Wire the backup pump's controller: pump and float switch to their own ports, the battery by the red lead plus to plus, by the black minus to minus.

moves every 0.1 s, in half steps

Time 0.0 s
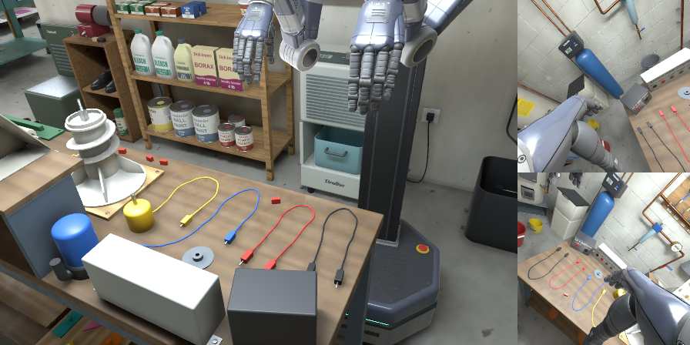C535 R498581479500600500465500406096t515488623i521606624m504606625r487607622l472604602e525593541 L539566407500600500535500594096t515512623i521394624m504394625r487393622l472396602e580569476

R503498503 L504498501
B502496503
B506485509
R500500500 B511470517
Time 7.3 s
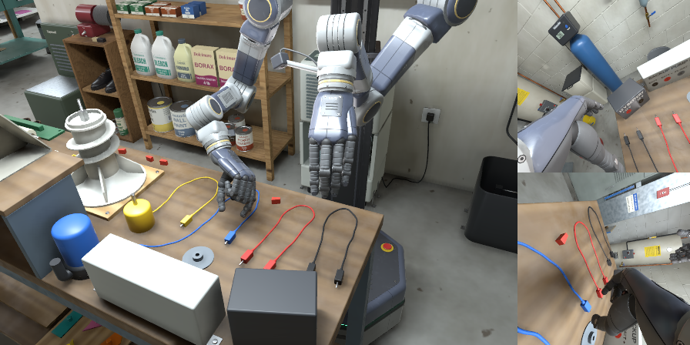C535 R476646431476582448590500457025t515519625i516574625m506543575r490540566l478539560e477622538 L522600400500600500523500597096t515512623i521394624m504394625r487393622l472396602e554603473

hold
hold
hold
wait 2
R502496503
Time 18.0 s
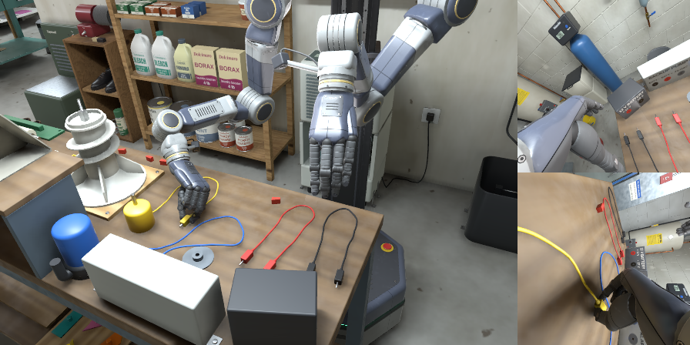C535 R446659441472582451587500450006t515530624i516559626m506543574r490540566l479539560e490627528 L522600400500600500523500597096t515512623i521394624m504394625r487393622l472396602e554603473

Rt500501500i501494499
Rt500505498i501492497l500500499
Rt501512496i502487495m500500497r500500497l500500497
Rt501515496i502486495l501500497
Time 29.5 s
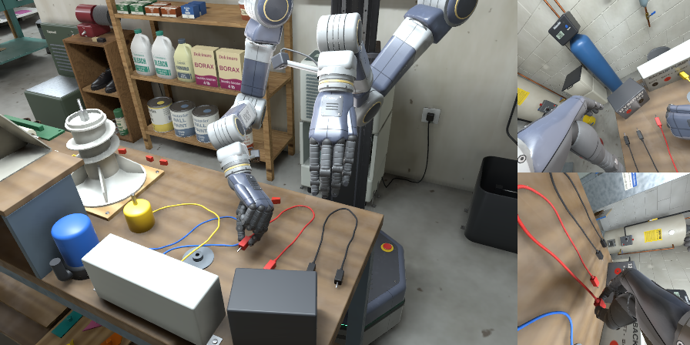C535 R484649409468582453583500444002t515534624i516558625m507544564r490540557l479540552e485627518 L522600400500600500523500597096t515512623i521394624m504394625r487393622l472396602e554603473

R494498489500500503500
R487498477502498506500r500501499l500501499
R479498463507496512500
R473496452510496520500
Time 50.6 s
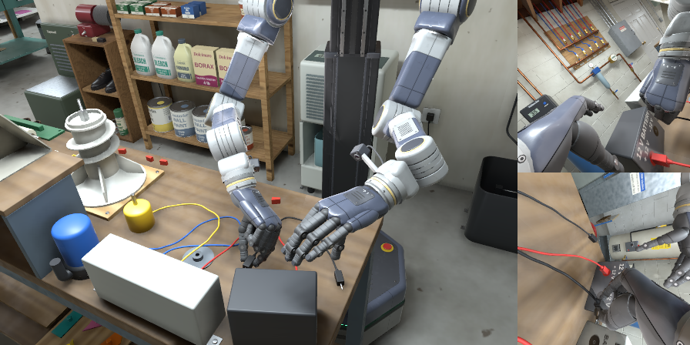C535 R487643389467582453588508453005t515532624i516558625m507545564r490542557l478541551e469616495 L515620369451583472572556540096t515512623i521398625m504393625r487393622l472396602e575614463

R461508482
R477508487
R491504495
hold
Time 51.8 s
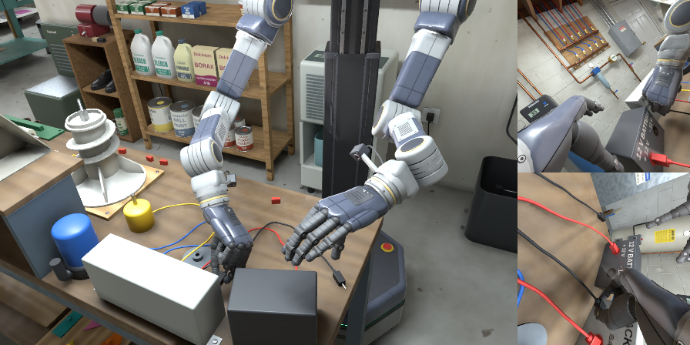C535 R472650384464582455586510450005t515532624i516558625m507545564r490542557l478541551e467614494 L515620369451583472572556540096t515512623i521398625m504393625r487393622l472396602e575614463

R498498494
R501498494
R498498494
R495498494
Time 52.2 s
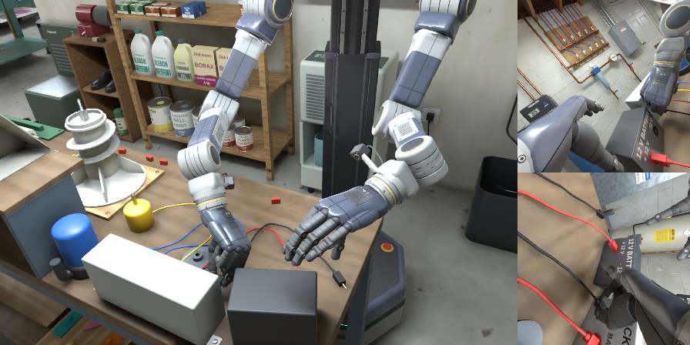C535 R471650383464582455586510450005t515532624i516558625m507545564r490542557l478541551e466613492 L515620369451583472572556540096t515512623i521398625m504393625r487393622l472396602e575614463

R498498494
R500498497t500507498r500501500
Rt499508498i501493498
Rt499510497i501491497r500501499
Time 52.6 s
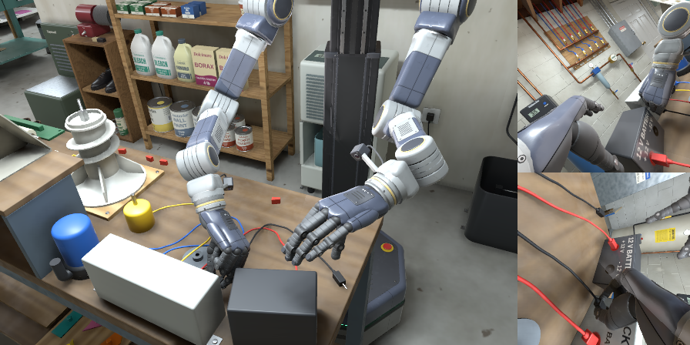C535 R471650382464582455586510450005t516532624i516558625m507545564r490542557l478541551e466612492 L515620369451583472572556540096t515512623i521398625m504393625r487393622l472396602e575614463

R500498500t499511497i502490497m500500499
R499498498t500516495i503485495
R495498496t502526490i505475489m500499500
R492496493499500498500t503533484i506468482
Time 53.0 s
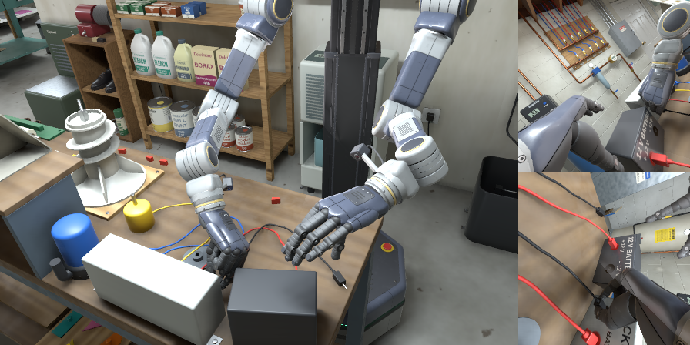C535 R470650382464582455586510450003t516533624i517557625m507545563r490543556l478541551e466612491 L515620369451583472572556540096t515512623i521398625m504393625r487393622l472396602e575614463

R488496491494500489500t503533484
R483496491488500479500t503534483i507467481m500501499
R479496493484500472500t503533484i507466481
R477498493481502472500
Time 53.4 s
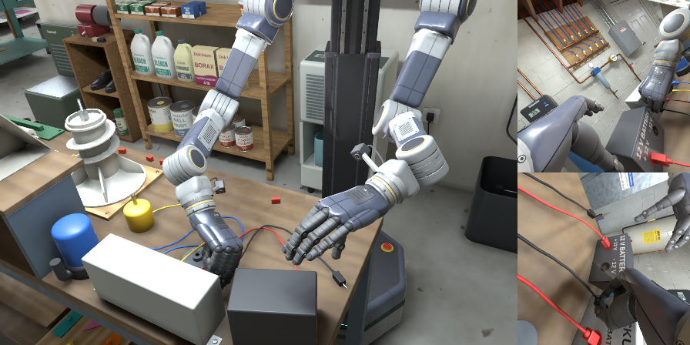C535 R469649381477583449587494451002t516534624i516557625m507545563r490543556l478541551e466613492 L515619369451583472572556540096t515512623i521398625m504393625r487393622l472396602e575614463

R477500493479502470500
R477500493481502469500
R478502492481502469500
R479500493482504474500
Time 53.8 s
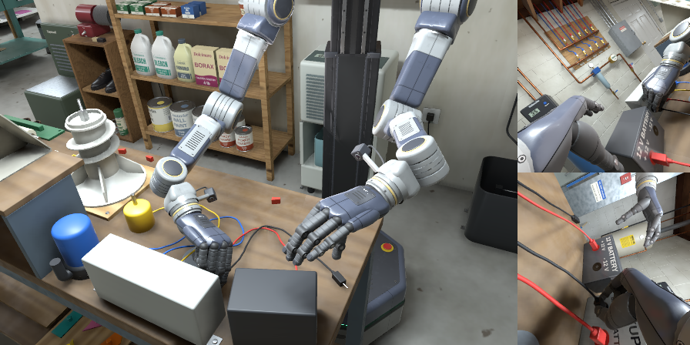C535 R468650380497579439583468454002t516535623i517557625m507545563r490543556l478541551e469615493 L515620369451583472572556540096t515512623i521398625m504393625r487393622l472396602e575614463

R479500493488504484500
R483500491494504495500
hold
hold
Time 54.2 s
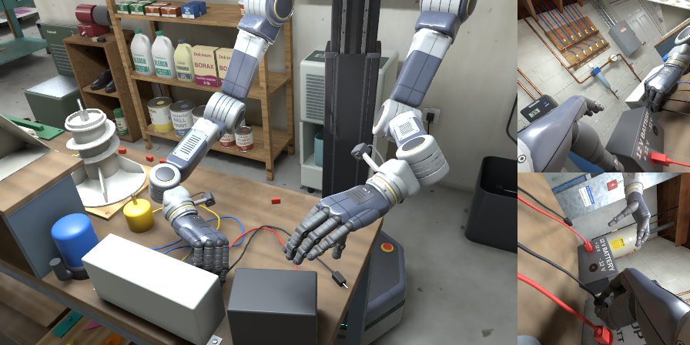C535 R468650380503576435580459456002t516535623i517558626m507545563r490543556l478541551e470615493 L515619369451583472572556540096t515512623i521398625m504393625r487393622l472396602e575614463

R496498498500502500500t501517494i502481492e493496501
R505496504500500500500t500499500i500499500e495500506 L497502500
R507496502t501499500i501502500 L498502501
R506494505t501498500i501503500 L501500504500498500500
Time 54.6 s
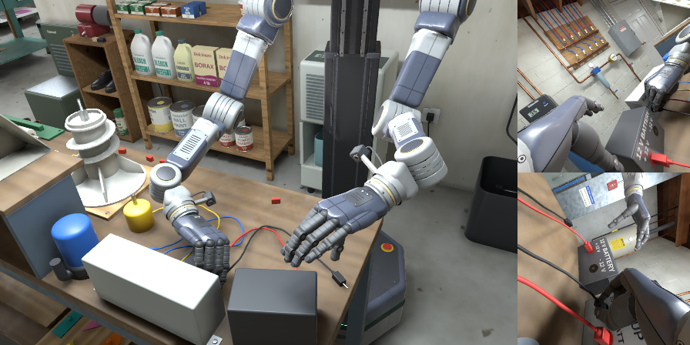C535 R468650380503576435580459456005t515532624i516558626m507545563r490543556l478541551e469616495 L515620368451583472573556540096t515512623i521398625m504393625r487393622l472396602e574614463

R507484509t500498500i500504500 L504500505
R509470511500498500500t500494500i499508500m500500502r500499502l500499502
R510454513501494502500t500487500i499513500m500497504r500498504l500499504 L504502502502500499500
R514442515502488506500t499487500i499511500m500499505r500499503l500499503
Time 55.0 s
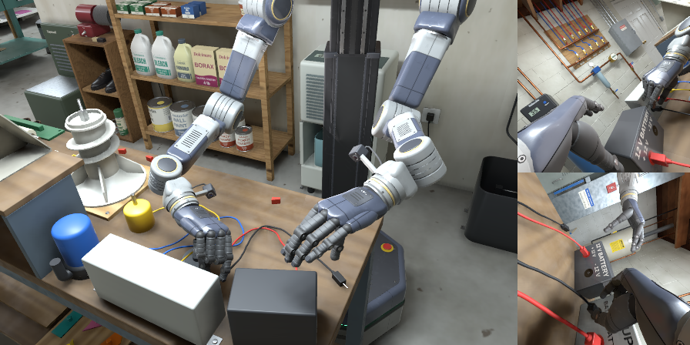C535 R470644382504576435581460457016t516525624i516568626m507544565r490542558l478541553e469616496 L515621369452583472572555541096t515512623i521398625m504393625r487393622l472396602e575614463

R520432512505478509500t499494500m499500506r500497504l501499505 L501502502
R527430512504470512500m499500506r500499505
R548446513504466512500t500502500m500500506l501499504 L502502503502498499500
R567468514503466513500m500500502r500501503l500500502 L504502502
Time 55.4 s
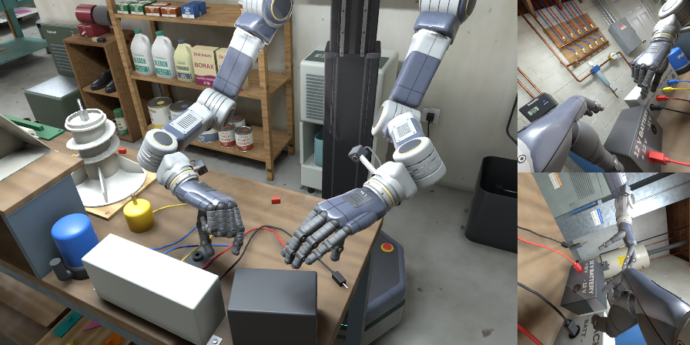C535 R477630385510579439591468474025t515519624i515574626m506543572r490540564l479539558e464611493 L515621369453584473573555542096t515512623i521398625m504393625r487393622l472396602e575614464

R575484515503466513500m500500502l500500501e491484479 L503502500
R581494516503466513500r500500501e496486478
R579496517500466513500r500500501e503488478 L502500503500500497500
R579498517498466514500e506488475 L502500503
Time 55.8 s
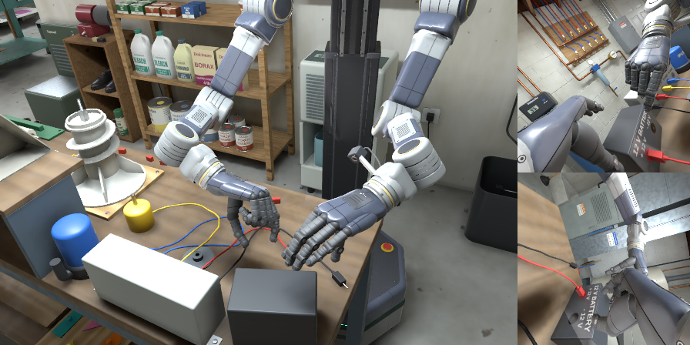C535 R494628388517581443598478498025t515519624i515574626m506543574r490540566l478539559e463609488 L515622369454584473573554542096t515512623i521398625m504393625r487393622l472396602e575614464

R579498517497468512500e506488472 L501502502
R581498516497468512500 L501502502
R578504515497468512500 L501500502500498500500
R576512517497466512500
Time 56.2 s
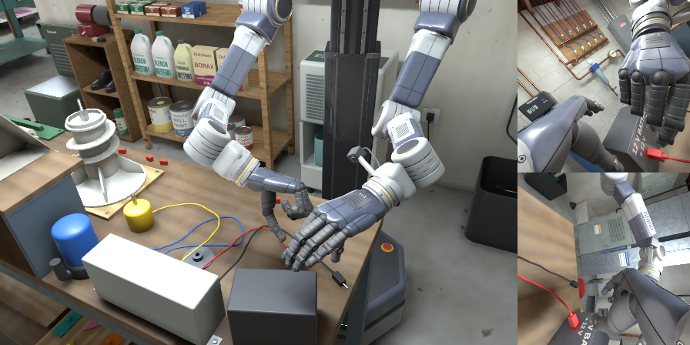C535 R511629392523582447597489523025t515519624i515574626m506543574r490540566l478539559e465606483 L515623369454585473573553543096t515512623i521398625m504393625r487393622l472396602e575614464

R568530516495466514500
R555546513494468512500
R537556509496474508500
R522560506496482505500
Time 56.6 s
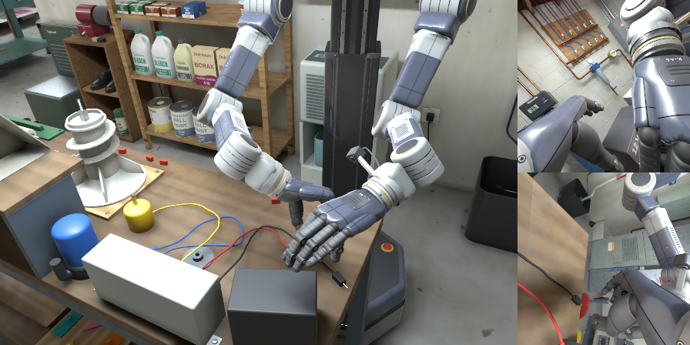C535 R524638394528582450589498546025t515519624i515574626m506543574r490540566l478539559e470606477 L515623369454585473573553543096t515512623i521398625m504393625r487393622l472396602e575614464

R511550504498490504500
R505536504 L502498503
R502518503
R502504503
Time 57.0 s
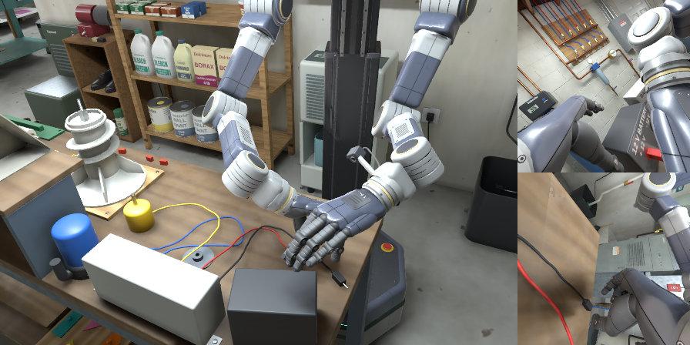C535 R525647394529582451587500550025t515519624i515574626m506543574r490540566l478539559e472607477 L515623369454585473573553543096t515512623i521398625m504393625r487393622l472396602e575614464

hold
hold
R509514493500502500500t500505500i500494499
R516530485499504498500
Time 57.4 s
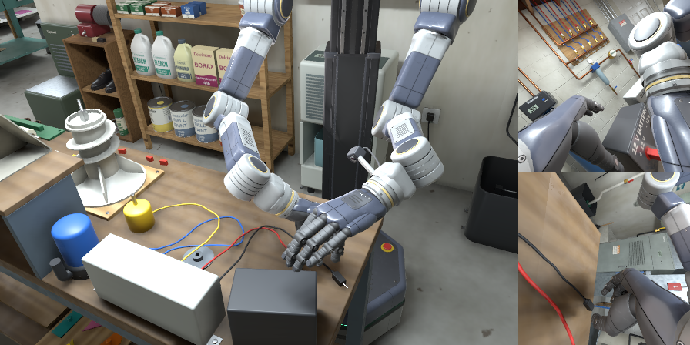C535 R526648394528582450587500549023t515520624i515573626m506543574r490540566l478539559e473607477 L515623369454585473573553543096t515512623i521398625m504393625r487393622l472396602e575614464

R519540485497504500500i500495500
R516544488498504501500t500504500i500497500e515496486
R511534491i500497500e510494487
R505520496t500503500i500496500
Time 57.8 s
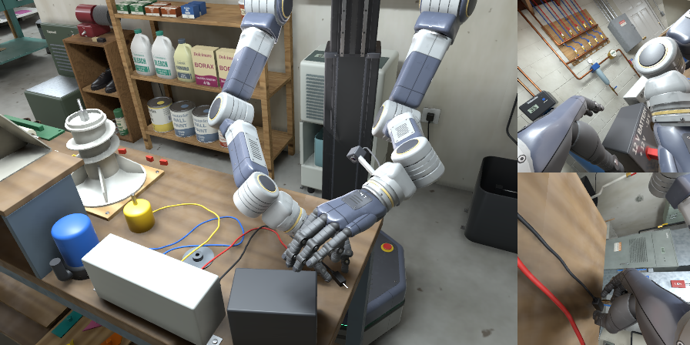C535 R529658390527582449588500547014t515526624i516567625m506543574r490540566l478539559e476607475 L515623369454585473573553543096t515512623i521398625m504393625r487393622l472396602e575614464

R502510499t500504500i500496500
R501502502i500496500
Rt500504500i500496500
Rt500504500i500496500
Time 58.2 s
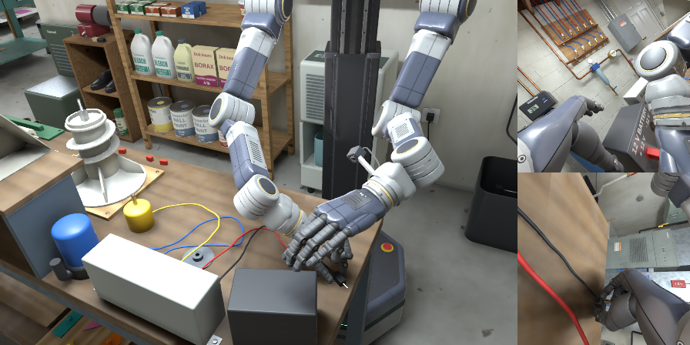C535 R529659390527582449588500547008t516530624i516563625m506543574r490540566l478539559e477607474 L515623369454585473573553543096t515512623i521398625m504393625r487393622l472396602e575614464

Ri500496500
Rt499504500i500495500
Rt499504500i500495500
Rt500503499i500496499
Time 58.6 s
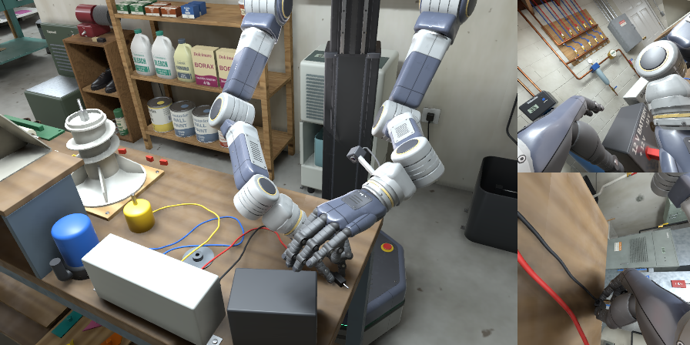C535 R529659390527582449588500547004t515532625i515560626m506543574r490540566l478539559e477607474 L515623369454585473573553543096t515512623i521398625m504393625r487393622l472396602e575614464

Rt502509497i502491496m500500498r500500498l501500498
R501498502t502516494i503485493m500500497r500500497
R501490502t502517494i503485494m500500497r500500497l501500497
R501480502i502485494m500500497r500500497
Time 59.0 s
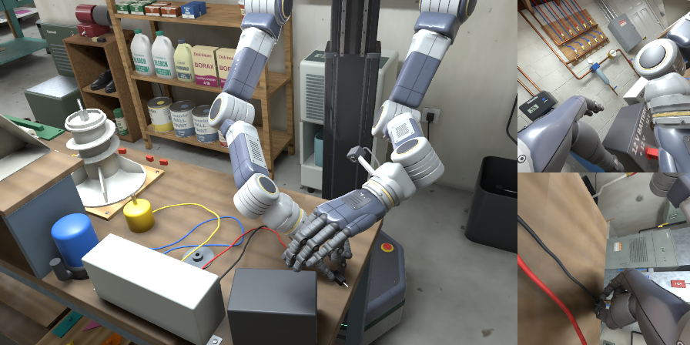C535 R529657390527582449588500547002t516534624i517559625m506544571r490540563l479539557e477607474 L515623369454585473573553543096t515512623i521398625m504393625r487393622l472396602e575614464

R501466502m500500497r500500497l501500498
R500458503m500500497r500500497l500500498
R500462503m500500497r500500497l500500498
R501472502
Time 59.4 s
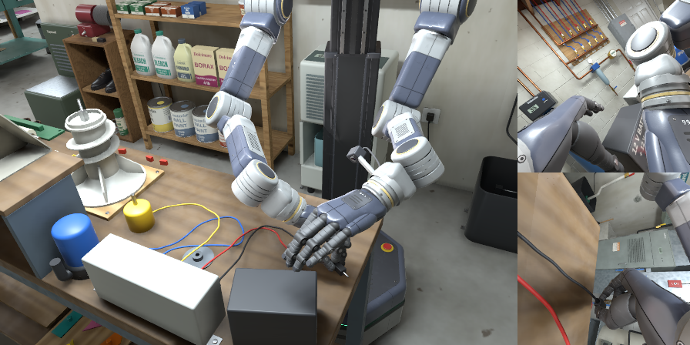C535 R529650390527582449588500547002t516534624i516559625m506544568r490540560l479540554e475606474 L515623369454585473573553543096t515512623i521398625m504393625r487393622l472396602e575614464

R501486502m500500497r500501497l500501498
R501494502
Rm500500497l500501498
hold
R500498503m500501498r500501499l500501499 L501500502
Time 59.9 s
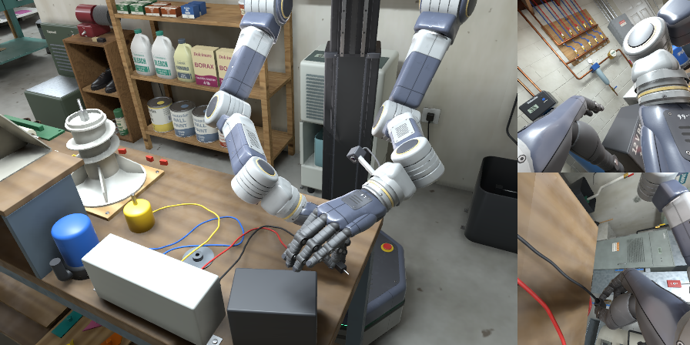C535 R529648390527582449588500547002t516534624i516559625m506544564r490541557l478541552e475606474 L515623369454585473573553543096t515512623i521398625m504393625r487393622l472396602e575614464

R491492512500502500500 L501510502
R482486519500506503500 L502524503
R477484523498514507500r499502499 L504540505
R474482522495522509500 L502550503
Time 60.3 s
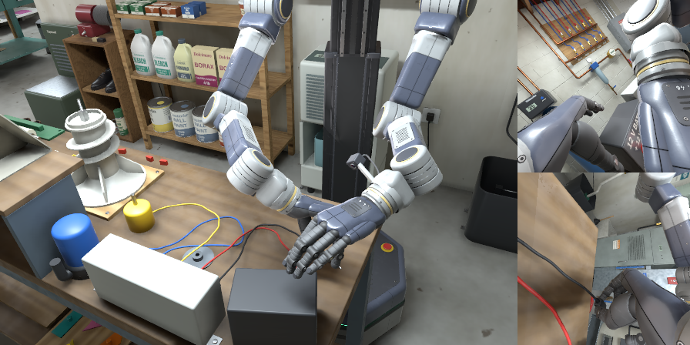C535 R525646393522582447591503542003t516534624i516559625m506545563r490542556l478542551e472608479 L515628369454585473573553543096t515512623i521398625m504393625r487393622l472396602e576615465

R469482522494528512500 L502558503e501504504
R465484520494530512500 L502560503
R461490512495530514500e486512534 L500552503
R461494505498530514500 L501542502501500502500
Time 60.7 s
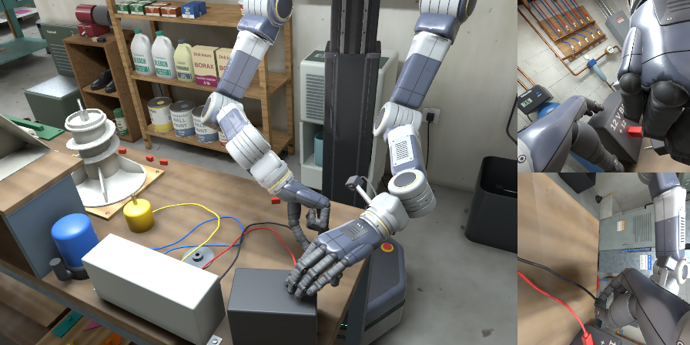C535 R517643396502581441597513521003t516534624i516559625m506545563r490543556l478542551e468613489 L515641369454585473573553543096t515512623i521398625m504393625r487393622l472396602e577617467

R460498498498530514500 L501530502
R461506489497528512500 L501528502
R462514481498528514500 L498526501m500503501
R466516476499530516500
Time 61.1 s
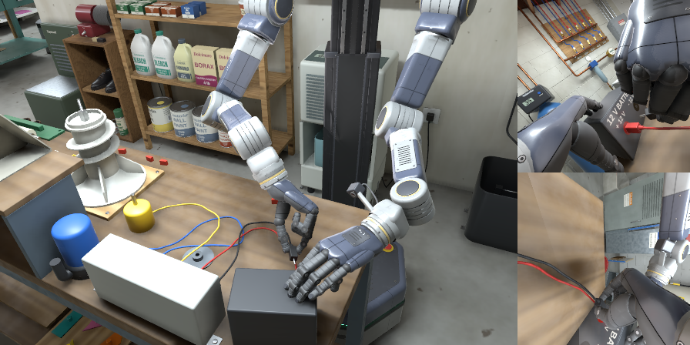C535 R507644395480579442597523498003t516534624i516559625m506545563r490543556l478542551e468614492 L516643369451583472571556542096t515512623i521392623m504390624r487392622l472396602e577617466

R473516475500526513500 L498522501m500505502
R480516478500520510500 Li499502501m500506502
R482514481501512507500 Li499503501m500507502
R484510482 Li499504501m499508502
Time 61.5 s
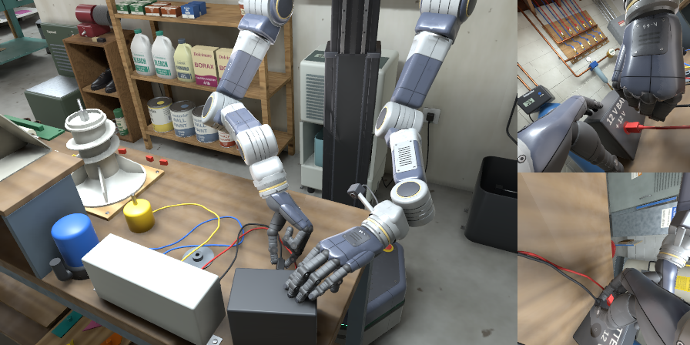C535 R501647390465577446594531483003t516534624i516559625m506545563r490543556l478542551e469613489 L516643369451582471571557542096t515512623i522391623m504390624r488392621l472396602e577617467

R491506489 Lm499509502r500502500
R498502497 Li499505502
Li499506502m499510502
hold
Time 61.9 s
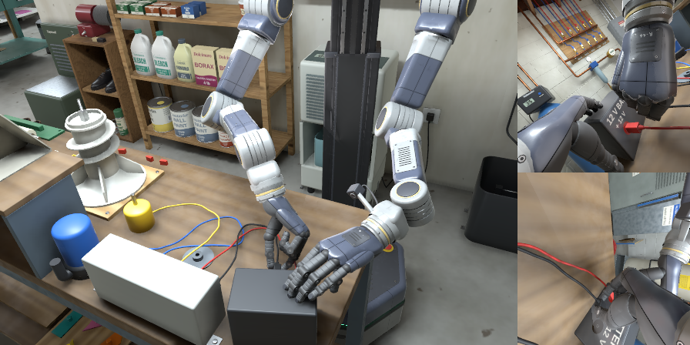C535 R500648388465577446593531483003t516534624i516559625m506545563r490543556l478542551e469612488 L516643369451582471571557542096t515512623i521392623m504391624r488393621l472396602e577617467

Li499507503m500511503
Lm500511503
R502502499 Lm500512503
R500502497 Li499507502
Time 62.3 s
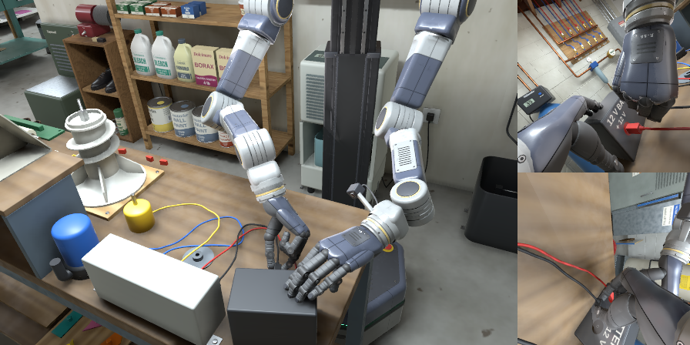C535 R500649388465577446594531483003t516534624i516559625m506545563r490543556l478542551e469612488 L515643369451582471571557542096t515512623i521394624m504392625r488394621l472396602e577617467

Lr500500501
Lm499512502r500499500
hold
hold
R490502500
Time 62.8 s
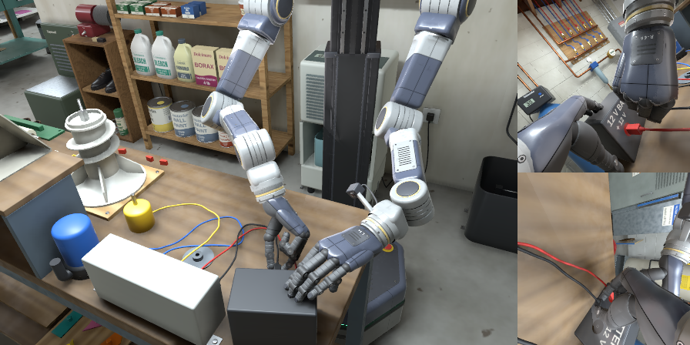C535 R500649388465576446594531483003t516534624i516559625m506545563r490543556l478542551e469612488 L515642369451582471571557542096t515512623i521395624m504393625r488393621l472396602e577617466

R478504502
R471504502499502498500
R470504501
R478504497 Li499504501m500512501
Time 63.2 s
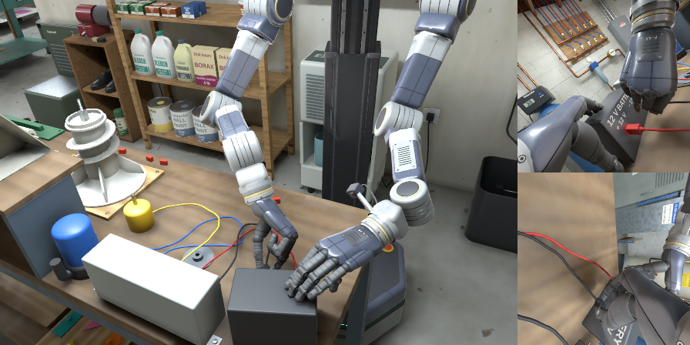C535 R494650388465576446594530482003t516534624i516559625m506545563r490543556l478542551e468613490 L515642369451582471571557542096t515512623i521395624m504393625r488393621l472396602e577617466

R485502494
R491500492
R498500491 Li500504501
R501500492
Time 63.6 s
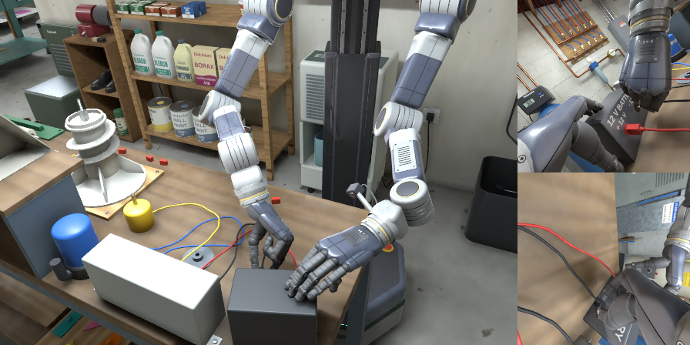C535 R492650387465576446594530482003t516534624i516559625m506545563r490543556l478542551e467612489 L515642369451582471571557542096t515512623i521395624m504393625r488393621l472396602e577617466

R500500490
R500500490 Lm500512502
R499500493 Li499503501
R499500496
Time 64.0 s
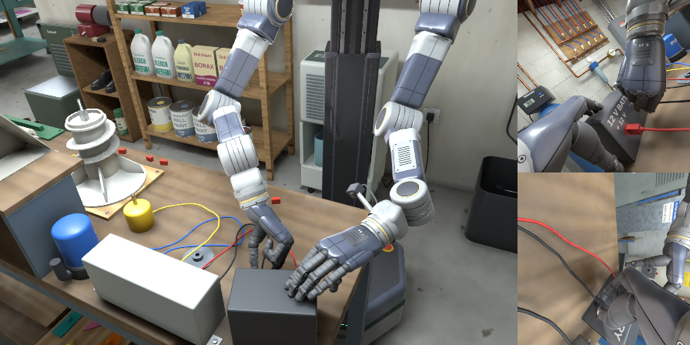C535 R492650385465577446594530482003t516534624i516559625m506545563r490543556l478542551e467611488 L515642369451582471571557542096t515512623i521395624m504393625r488393621l472396602e577617466

hold
hold
R498500494t502525490i504476490
R494498489500500497500t503533485i506469484 Li500503500
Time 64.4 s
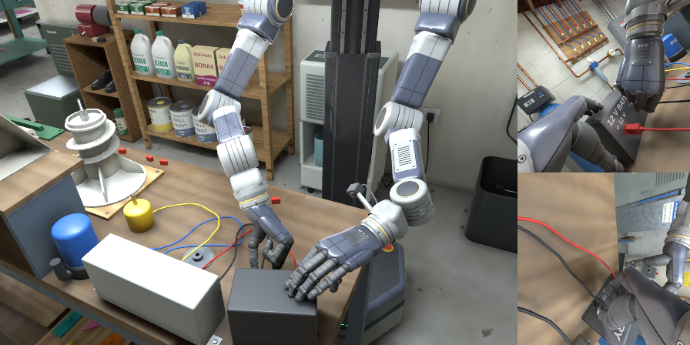C535 R492650385465577446594530482002t516535624i517558625m506545563r490543556l478542551e467611487 L515642369451582471571557542096t515512623i521395624m504393625r488393621l472396602e577617466

R490496487499500486500t503533484i506468483
R488496484496500475500i505467482
R485498484494502469500t504533484 Li500502500m500513502
R483498485494502466500
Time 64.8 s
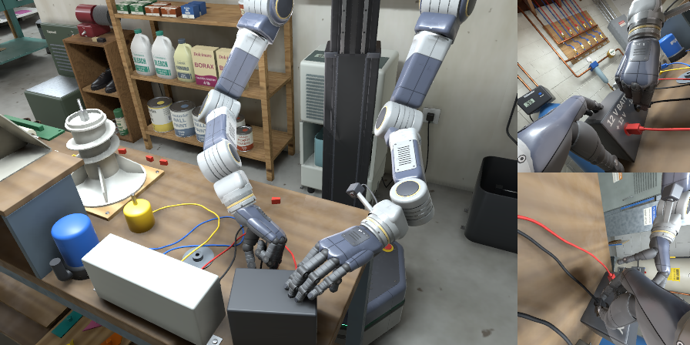C535 R491649384481581445598511482002t516535624i517558625m506545563r490543556l478542551e467611488 L515642369451582471571557542096t515512623i521394624m504393625r488393621l472396602e577617466

R482498484493502465500 Li500501500
R481500482493502465500
R481502482491502466500 Li500500499m500514502
R482502481493504468500
